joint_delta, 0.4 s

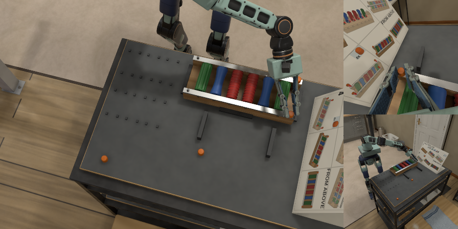R joints -10 74 63 102 42 -56 102, 501 526 104, 62 46 -63, 60 -80 1, 21. Torso joints 437. Camera 1131 452 1485, -32 -19 -93, -39 92 -6

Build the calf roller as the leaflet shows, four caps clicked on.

R503496502501506503496515
